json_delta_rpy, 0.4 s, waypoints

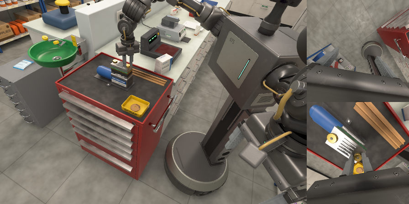R 582 -220 1047, 0 0 -100, -97 -25 0, 24. L 420 478 1255, 0 0 -100, 0 -100 0, 110. Camera 664 564 1576, -22 -66 -72, -97 21 10

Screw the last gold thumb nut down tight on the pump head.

{"right": {"position": {"x": -0.6, "y": 0.1, "z": 0.3}, "rotation": {"roll": 0.0, "pitch": 0.0, "yaw": -55.2}, "grip": 0.00}, "left": {"position": {"x": -0.4, "y": 0.4, "z": 0.1}}}
